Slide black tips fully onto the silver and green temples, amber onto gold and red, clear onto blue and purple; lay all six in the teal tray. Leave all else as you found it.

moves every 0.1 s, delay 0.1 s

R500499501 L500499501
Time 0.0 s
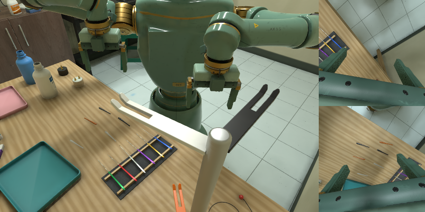C540 R456586398500600500600500496110e395538437 L536598366500600500600500497110e605550389

R500503500e498511494 L500503500e501492501
R500510499e496530486 L500511500e500486502
R500516499e495542482 L500517499e499488501
R500516500e496540484 L500515500e499492501
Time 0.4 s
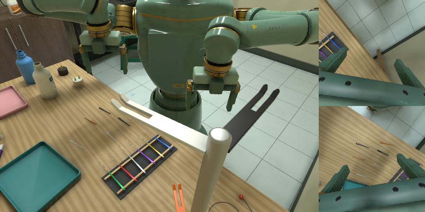C540 R456590397500600500600500496110e394548432 L536603366500600500600500497110e605546389

R500509502e497529488 L501506501e499490502
R500501503e499515493 Le499490504
hold
hold
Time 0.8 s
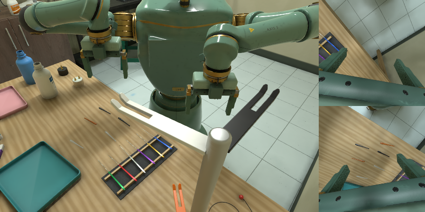C540 R456592398500600499600500496110e393556429 L536604366500600499600500497110e604542390

hold
hold
R498501495500503500500 L495501501501497501496
R496503490501507500494 L489504500504492502484
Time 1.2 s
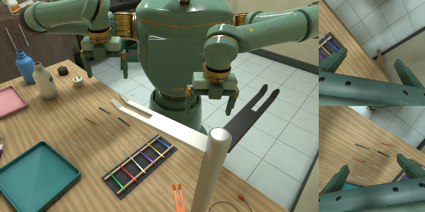C540 R456592397500600500600500495110e393556429 L535604366499600500600501499106e604543390

R494507491502513500500 L480510498507486505500
R493510493502519500493 L471514496509480507486
R490513489502525499500 L464516495510475510500
R487516483503530499493 L459518494511473512484
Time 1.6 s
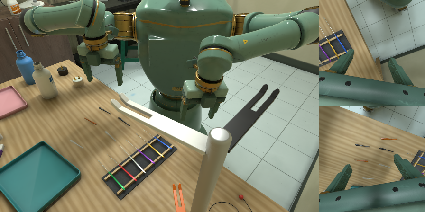C540 R453596392501600503595500468097e393559428 L524610364487599511596509527080e597547386

R486517480504533498500 L456519492510472515500
R486517479503533498493 L455519492508472516489
R486517479502533498500 L460516492506475515500
R486517479502533497492 L466513493504479513497
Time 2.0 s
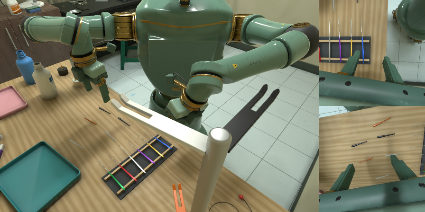C540 R447604383507600507568500427083e392564428 L506618360462592513575522563053e592557383

R487517479502533497500 L476509494501485510500
R487517478501533497493 L486505497500491506500
R487517478500533496500 L494501499500496503500
R486517477500533496493
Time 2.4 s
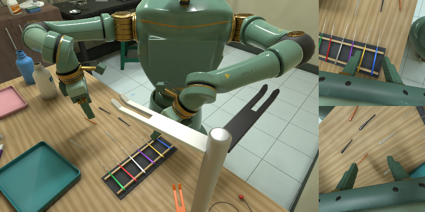C540 R442612373515599505526500403068e391569429 L499621358452587508562527574050e590560382

R486517477499533496500
R487516477499533496493
R487516477498533497500
R487515478498531497497
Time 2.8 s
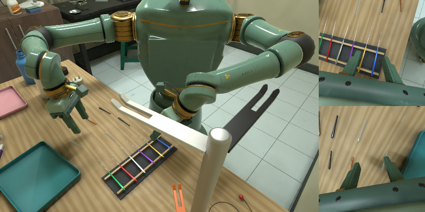C540 R436619363521598496476501403054e391574429 L499621358452587508562527574050e591560382

R490512482498524497500
R493508488498517498500
R496504492498511499500
R497503495499507500500
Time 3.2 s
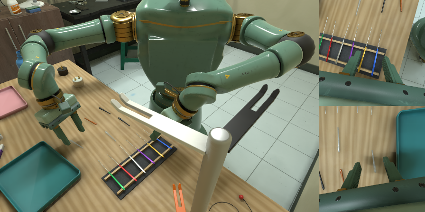C540 R432623356522597488450500413051e391577429 L499621358452587508562527574050e591560382

R498501498499503500500
hold
hold
R501499500500500500500
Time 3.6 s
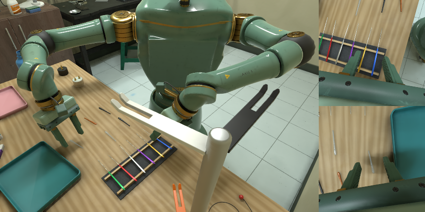C540 R432624356522597486448500415051e391577430 L499621358452587508562527574050e591560382

hold
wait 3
R500499501
R500499502 L500499501
hold
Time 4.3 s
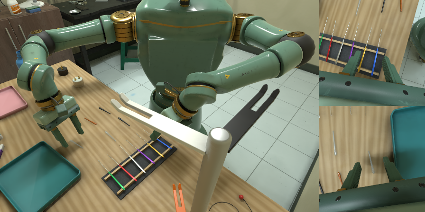C540 R432624356522597487448500415051e391577430 L499621358452587508562527574050e591560382

hold
hold
R502509502500500500464 L502509503500499500465
R503517503500500500462 L502518504500499500463
R502519502 L502520503
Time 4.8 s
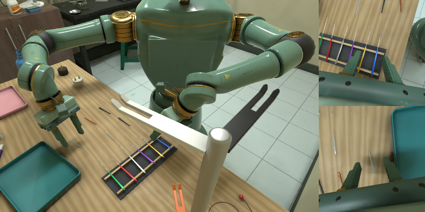C540 R432626356522597487448500415024e391578430 L499623359452587508561527574035e591562382

R501515501 L501515502
R501509502 L501508502
hold
R500501501
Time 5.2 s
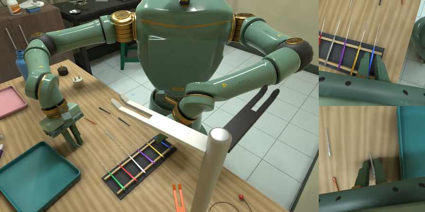C540 R433632356522597486448500415013e391580430 L499629360452587508561527574013e591565382

R500501501500500500487 L500500500500500500487
hold
hold
hold
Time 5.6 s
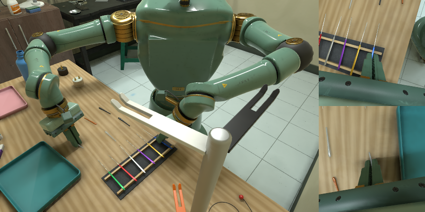C540 R433632357522597486448500415004e391580430 L499629360452587508561527574003e591565382

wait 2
R500490501 L499488500
R501479501499500501500 L495476498500499500500
R506470505493498504500 L479471492501494499500
R511470509486496509500 L463474486503489497500e457484502
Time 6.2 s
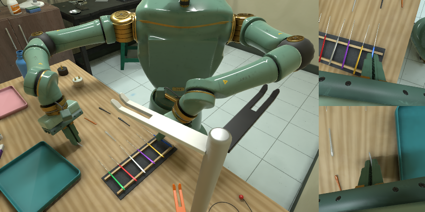C540 R433626357521597484448498415004e390577432 L498622358452587507560527575003e588560382

R515475512480495512500e492490519 L455480484504486497500e446487505
R519480512478494513500 L456484484504486497500
R520483502479494511500 L467487488503489499500
R518488492482495509500 L478492492501493500500
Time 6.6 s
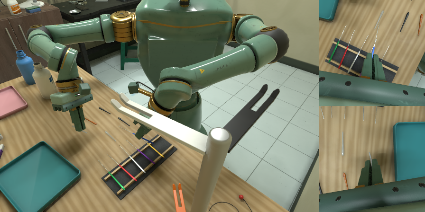C540 R440616362507590457458464417004e387575438 L480614352455589505546518587003e566557384

R520493497489497506500 L489496495500496500500
R521496508
R515498509499499500500
hold
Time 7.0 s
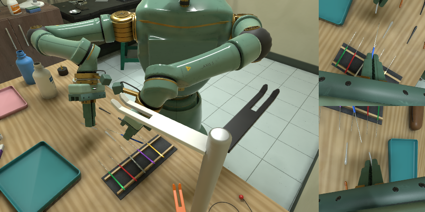C540 R448613362503584446463450421004e388575435 L476613350455589503542518589003e563557385

L500500500
hold
R500499501
hold
R501499501
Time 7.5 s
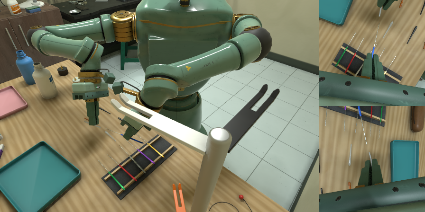C540 R448614362504584446464451421004e388575435 L476613350455589503542518589003e563558385

R505498500
R508498499
R508498498
R506499498
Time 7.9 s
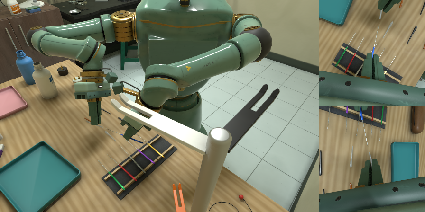C540 R451613362504584446464451421004e390575432 L476613350455589503542518589003e563558385

hold
hold
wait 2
R501499501
R502499500
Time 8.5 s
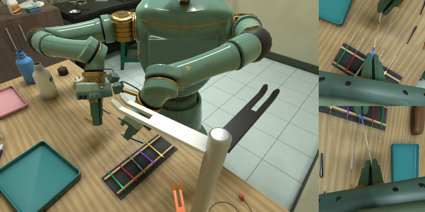C540 R452613361504584446464451421004e390575431 L476613350455589503542518589003e563558385

hold
R502500500
R502500500
R502500500
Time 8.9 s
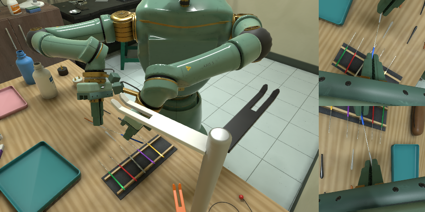C540 R453613361504584446464451421004e390575430 L476613350455589503542518589003e563558385

R503499499
hold
hold
hold
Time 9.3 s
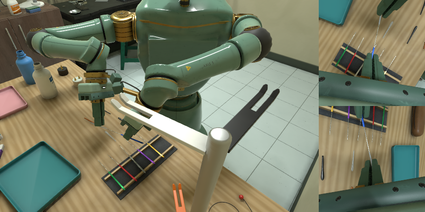C540 R453613361504584446464451421004e391575429 L476613350455589503542518589003e563558385

R504499499
R508500496
R512500494
R515499493
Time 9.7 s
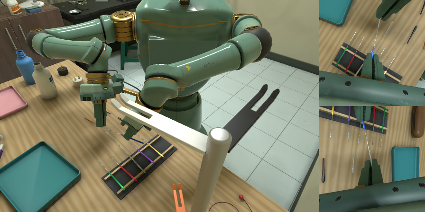C540 R456613359503584446464451421004e393576426 L476613349455589503542518589003e563558385

R517499493
R517499492
R517499492
R517499493
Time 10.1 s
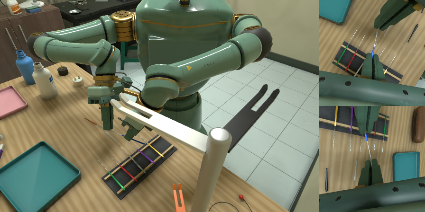C540 R463613356503584446463451421004e397576419 L477613349456590503541518589003e563557385

R514499494
R511499495
hold
hold
